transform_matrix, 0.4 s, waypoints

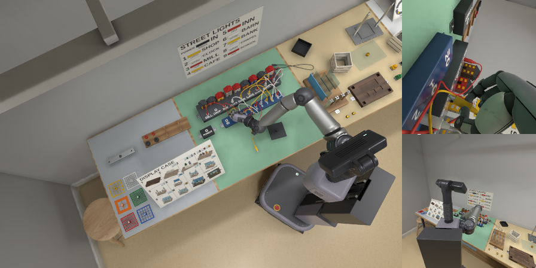R 619 -120 73, 62 -56 -55, 75 63 20, 2, tips 14 28 90, 16 46 91, 6 38 52, -9 37 46. Base. Camera 331 388 1687, 22 -17 -96, -82 -56 -9
matrix: -0.239 0.746 0.621 0.619 0.538 0.634 -0.555 -0.120 -0.808 0.202 -0.553 0.073; gripper: 0.002; thumb: 0.014 0.028 0.090; index: 0.016 0.046 0.091; middle: 0.006 0.038 0.052; ring: -0.009 0.037 0.046
base: 0.000 0.000 0.000

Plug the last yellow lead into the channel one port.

matrix: -0.208 0.745 0.634 0.619 0.519 0.633 -0.574 -0.118 -0.829 0.209 -0.518 0.061; gripper: 0.001; thumb: 0.015 0.037 0.086; index: 0.018 0.035 0.084
